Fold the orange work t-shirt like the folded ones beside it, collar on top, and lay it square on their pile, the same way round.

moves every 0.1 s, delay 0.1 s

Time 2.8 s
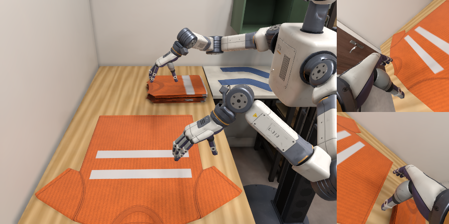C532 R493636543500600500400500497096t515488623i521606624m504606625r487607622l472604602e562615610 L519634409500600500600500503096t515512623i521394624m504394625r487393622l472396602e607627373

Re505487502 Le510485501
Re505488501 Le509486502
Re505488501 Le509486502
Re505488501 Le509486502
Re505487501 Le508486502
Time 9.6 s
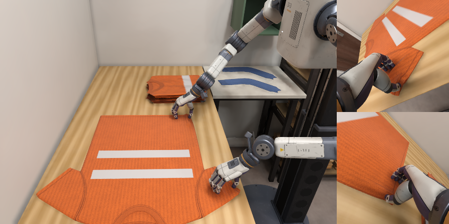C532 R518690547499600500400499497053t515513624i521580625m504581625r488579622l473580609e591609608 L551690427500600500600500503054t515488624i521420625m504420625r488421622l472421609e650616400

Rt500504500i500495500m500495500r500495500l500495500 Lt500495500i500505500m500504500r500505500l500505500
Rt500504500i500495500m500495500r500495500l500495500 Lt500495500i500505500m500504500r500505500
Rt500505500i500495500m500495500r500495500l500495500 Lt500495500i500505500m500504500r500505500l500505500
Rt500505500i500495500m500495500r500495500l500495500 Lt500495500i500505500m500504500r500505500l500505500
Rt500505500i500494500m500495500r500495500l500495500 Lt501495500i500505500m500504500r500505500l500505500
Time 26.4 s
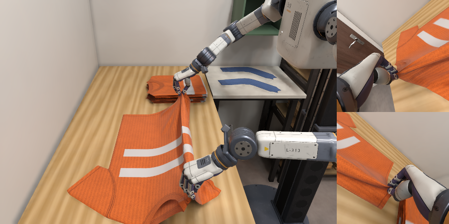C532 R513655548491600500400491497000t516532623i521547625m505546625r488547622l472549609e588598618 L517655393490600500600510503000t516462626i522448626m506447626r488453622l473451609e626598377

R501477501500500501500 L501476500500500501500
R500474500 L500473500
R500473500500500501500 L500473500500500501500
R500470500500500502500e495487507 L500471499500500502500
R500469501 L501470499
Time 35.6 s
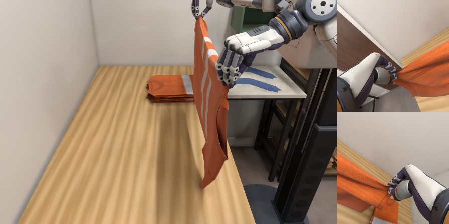C532 R529565549475597500403475497000t516533623i521547625m505546625r488547622l472549609e575554628 L532566393475597499597525503000t516462626i522448626m506446626r488453622l473451609e626579367

R482514500 L480511499
R480514500 L478511499
R477513500 L477511499
R476513499 L476512499
R475513499 L475513500
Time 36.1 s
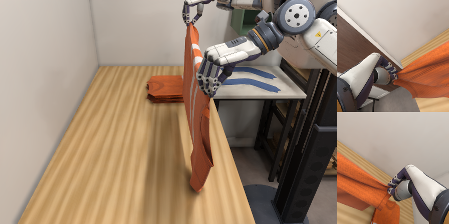C532 R518572549475597499403475497000t516533623i521547625m505546625r488547622l472549609e575559627 L521572392475597499597525503000t516462626i522448626m506446626r488453622l473451609e624573365

R474513499 L474513499
R473513500 L474513498
R473514499e495506495 L474514498
R472516499e495506495 L473517500
R473517499e494507493 L473518500
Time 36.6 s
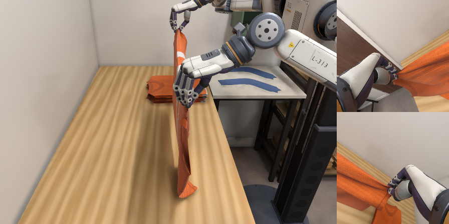C532 R503579549475597500403475497000t516533623i521547625m505546625r488547622l472549609e572563624 L507580392475597499597525503000t516462626i522448626m506446626r488453622l473451609e614571366

R473518499e494509493 L473519500
R474519500e494509492 L474519499
R474520500e494509492 L475520499
R474521499e494509492 L475520499
R474521499e494508492 L475521499
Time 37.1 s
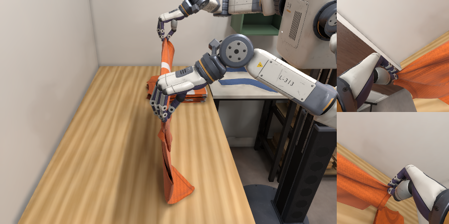C532 R491588549475597500403475497000t516533623i521547625m505546625r488547622l472549609e569567620 L495589392475597499597525503000t516462626i522448626m506446626r488453622l473451609e605579371

R475521499 L475520499
R475521500 L475521499
R475521499 L476520499
R475520500 L476520499
R476520499 L477520499
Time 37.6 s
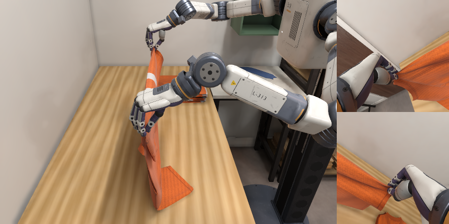C532 R478599548475597499403475497000t516533623i521547625m505546625r488547622l472549609e565571615 L482600391475597499597525503000t516462626i522448626m506446626r488453622l473451609e595586377

R477520500 L477519499
R478519500 L478519499
R479519499 L479518500
R480518499 L480518500
R481518500 L480517499
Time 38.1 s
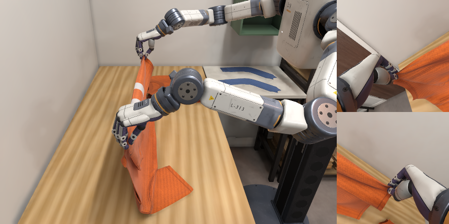C532 R465610548475597499403475497000t516533623i521547625m505546625r488547622l472549609e561576608 L469611391475597499597525503000t516462626i522448626m506446626r488453622l473451609e585590386

R481516500 L482516498
R482516500e493503488 L483515499
R483515499e493502488 L484515500
R485513500e494502489 L485513500
R486513500e495503489 L486512500
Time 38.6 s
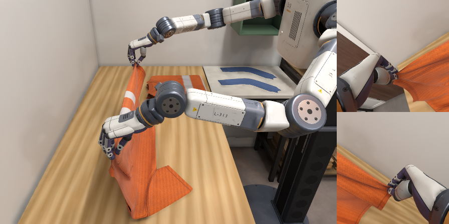C532 R457618547475597499403475497000t516533623i521547625m505546625r488547622l472549609e558578602 L461618391475597499597525503000t516462626i522448626m506446626r488453622l473451609e579590391

R487512500 L487512499
R488511499 L488511499
R490509500 L490510499
R494506500 L494505500
hold
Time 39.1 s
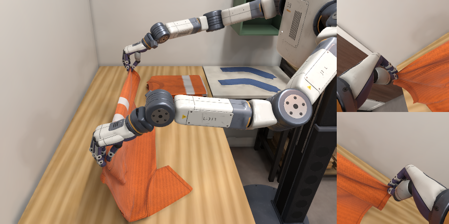C532 R451624547475597499403475497000t516533623i521547625m505546625r488547622l472549609e555579597 L455624390475597499597525503000t516462626i522448626m506446626r488453622l473451609e573589397

hold
hold
R501499500500501500500
R500500500
hold
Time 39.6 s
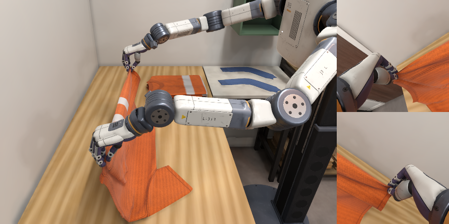C532 R451624547474597500403474498000t516533623i521547625m505546625r488547622l472549609e555580596 L455624391474597499597526503000t516462626i522448626m506446626r488453622l473451609e572589397

hold
hold
hold
hold
hold
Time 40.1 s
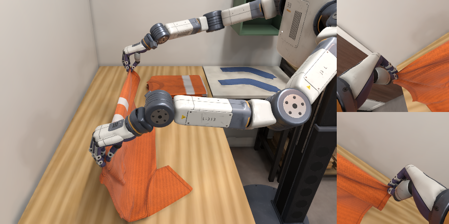C532 R451624547474597500403474498000t516533623i521547625m505546625r488547622l472549609e555580596 L455624391474597499597526503000t516462626i522448626m506446626r488453622l473451609e572589397

hold
hold
hold
hold
hold
hold
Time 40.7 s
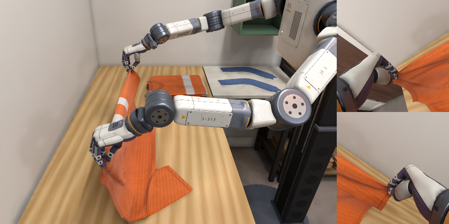C532 R451624547474597500403474498000t516533623i521547625m505546625r488547622l472549609e555580596 L455624391474597499597526503000t516462625i522448626m506446626r488453622l473451609e572589397

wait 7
R499503500500500502500 L499504499500500502500
R497507500500500504500 L499508499500500504500
R497511500499500505500 L499512500500500505500
R497512500499500505500 L499512500500500505500
R499513500500500505500 L499513500500500506500
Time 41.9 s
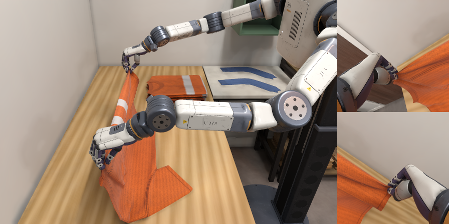C532 R450627547470595499405470498000t516533623i521547625m505546625r488547622l472549609e556583596 L454627390469595499595531503000t516462625i522448626m506446626r488453622l473451609e574592398

R500512500500500506500 L500513500500500506500
R502513501500500506500 L502512500500500506500
R503512501500500506500 L504512500499500506500
R507511501500500506500 L508511500499500506500
R511511500500500506500 L512511500500500506500
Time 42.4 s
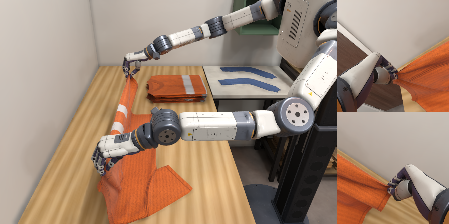C532 R449633547461592499408461498000t516533623i521548625m505546625r488547622l472549609e559588596 L454633391461592499592539503000t516462625i522448626m506446626r488453622l473451609e577596398

R515512501500500507500 L517512500500500506500
R518512500500500507500e517515510 L520512500500500507500
R521513501500500507500 L522512501500500507500
R522513501500500507500 L523512501500500507500
R523514501499500507500 L523513501500500507500
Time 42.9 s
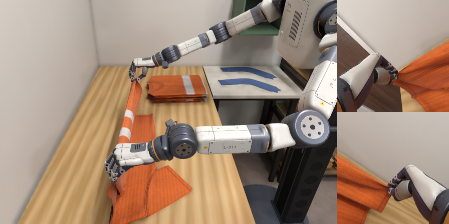C532 R457638548451587499413451498000t516533623i521548625m505546625r488547622l472549609e567596600 L462639391451587498587549503000t516462625i522448626m506446626r488453622l473451609e589604395

R521513501499500507500 L522514500500500507500
R520516501500500506500 L521516501500500506500
R518516501500500505500 L519517501499500505500
R518518501500500505500 L518518501500500505500
R517518501500500505500 L518518501500500505500
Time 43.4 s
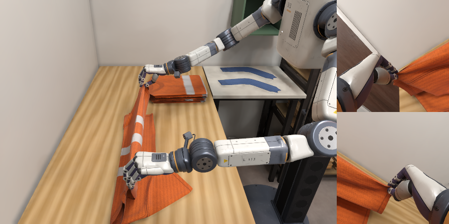C532 R468646548441581498419441498000t516533623i521548625m505546625r488547622l472549609e580607602 L474646391441581498581559502000t516462625i522447626m506446626r488453622l473451609e604612395

R517518500500500505500e517512500 L518517500500500505500
R517517500500500505500 L518517500500500505500
R518519500500500505500 L518518500500500504500
R518518500500500504500 L518518501500500504500
R517517501500500504500 L518517501500500504500
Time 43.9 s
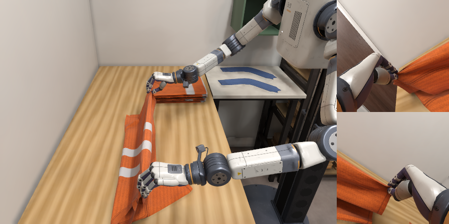C532 R476655548434575498425434498000t516533623i521548625m505546625r488547622l472549609e588613601 L483655391435576498576566502000t516462625i522447626m506446626r488453622l473451609e612615395

R517516502500500503500 L518517501500500503500
R517516501500500502500 L518516500500500502500
R517515501500500502500 L518515500500500502500
R516514501 L517514500
R516514501500500501500 L516513501
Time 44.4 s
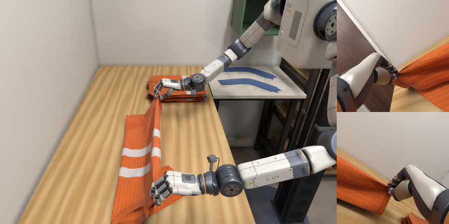C532 R484662548431572498428431498000t516533623i521548625m505546625r488547622l472549609e594616601 L491663391431572498572569502000t516462625i522447626m506446626r488453622l473451609e618616395

R514512501 L515512501500500501500
R514512501500500501500e507502502 L515512501
R513511500e506501502 L514511500
R513511500 L513510500499500501500
R512509501 L512509500
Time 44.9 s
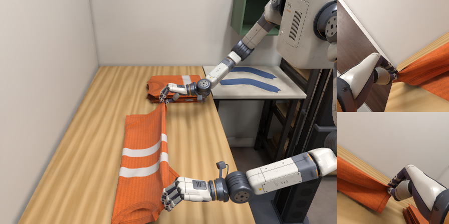C532 R491669549430571498429430498000t516533623i521548625m505546625r488547622l472549609e599618601 L499669392430572498571570502000t516462625i522447626m506446626r488453622l473451609e623617396

R510507501500500501500 L511508500
R506504500 L507505500
hold
R500501500
hold
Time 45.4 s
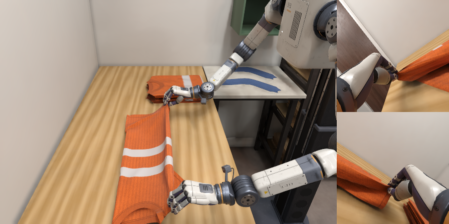C532 R496672549429571498429429498000t516533623i521548625m505546625r488547622l472549609e601619601 L503672392429571497571571502000t516462625i522447626m506446626r488453622l473451609e626617396

hold
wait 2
R504500500 L503500500
R507501500 L506501500
R510503501 L510503500
R511503501 L512503500
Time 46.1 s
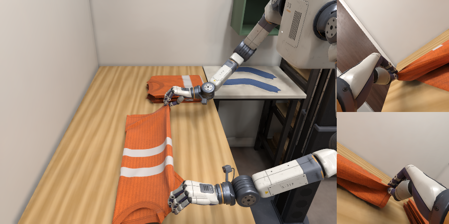C532 R497672549429571498429429498000t516533623i521548625m505546625r488547622l472549609e602619602 L504672392430571497571570502000t516462625i522447626m506446626r488453622l473451609e627617396

R512504501 L512503500
R513504501 L512504500
R513505500 L513506500
R514506500 L514506500
R514506500 L514506501
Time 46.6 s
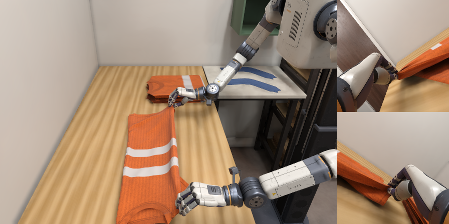C532 R503674549429571498429429498000t516533623i521548625m505546625r488547622l472549609e606619603 L510674392430571497571570502000t516462625i522447626m506446626r488453622l473451609e632617396

R514507501500500499500 L514507501500500499500
R513508501500500498500 L514508501501500498500
R513509501500500498500 L514508500501500498500
R512509501500500498500 L514509500500500498500
R513509501500500498500 L513510500500501498500
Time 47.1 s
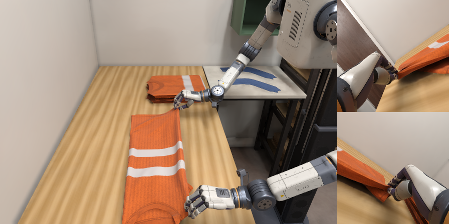C532 R510678549431572498428431498000t516533623i521548625m505546625r488547622l472549609e609620604 L517678392431572498572569502000t516462625i522447626m506446626r488453622l473451609e636617396

R512509501500500497500 L512509501500501498500
R511508500500500497500 L511509500500500497500
R510508500500500497500e501499502 L510508500500499496500
R509508500500500496500 L509508500500500496500
R508507501500500496500 L509507501500500496500
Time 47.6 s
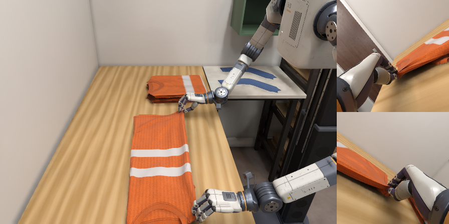C532 R516683549434575498425434498000t516533623i521548625m505546625r488547622l472549609e612620605 L523683392434575498575566502000t516462625i522447626m506446626r488453622l473451609e640616396

R507507500500500496500 L508507500500500496500
R507506500500500496500 L507506500500500496500
R505505500500500496500 L505505500500500497500
R505505501 L505505500500500497500
R503504501501500498500 L504504500
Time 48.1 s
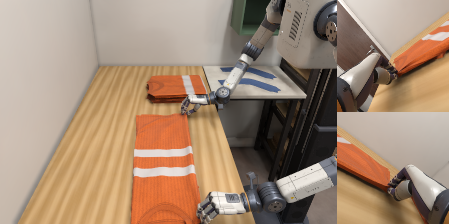C532 R520686549440580498420440498000t516533623i521548625m505546625r488547622l472549609e613619605 L527686393440580498580560502000t516462625i522447626m506446626r488453622l473451609e642616396

R502503500 L502502500500500499500
R501501500500500499500 L501501500
hold
hold
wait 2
R503500500 L503500500500500499500
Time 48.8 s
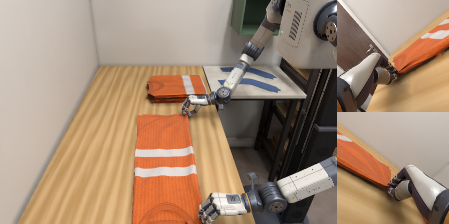C532 R520687549441581498419441498000t516533623i521548625m505546625r488547622l472549609e614619606 L528687393441581498581559502000t516462625i522447626m506446626r488453622l473451609e642616396

R507500500 L506500500
R510500500500500499500 L510500500500500499500
R512500501 L512500500500500499500
R513500501500500498500 L513500501
R514500501 L513500501500500499500
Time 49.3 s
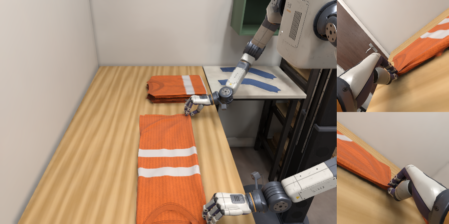C532 R525687550442582498418442498000t516533623i521548625m505546625r488547622l472549609e616619607 L532687393443582498582558502000t516462625i522447626m506446626r488453622l473451609e645615395

R514500501500500498500 L514500500500500498500
R515501501 L514500500500500498500
R514500500500500498500 L515501500500500498500
R515501500500500497500 L515501501500500497500
R514501501500500497500 L514500500500500497500
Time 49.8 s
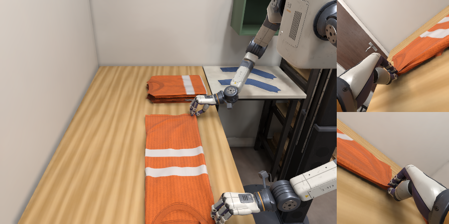C532 R532688550445584498416445498000t516533623i521548625m505546625r488547622l472549609e620618609 L539688393445584498583555502000t516462625i522447626m506446626r488453622l473451609e651613395

R513501501500500497500 L513501501500500497500
R512501500500500497500 L511501500500500498500
R511501500e502497504 L510501500500500498500
R509501501501500498500 L509501500500500498500
R507500501 L507501500500500498500
